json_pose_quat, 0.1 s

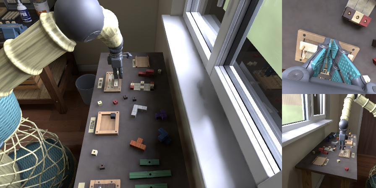R 719 -34 58, 1 1 -100, -48 -88 -1, 5. Base. Camera 400 -803 779, 36 58 -73, 86 -52 1
{"arm": {"position": [0.719, -0.034, 0.058], "rotation": [0.005, -0.969, 0.248, -0.003], "gripper": 0.005}, "base": [0.000, 0.000, 0.000]}

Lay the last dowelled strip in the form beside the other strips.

{"arm": {"position": [0.717, -0.035, 0.054], "rotation": [0.005, -0.967, 0.253, -0.001], "gripper": 0.000}}
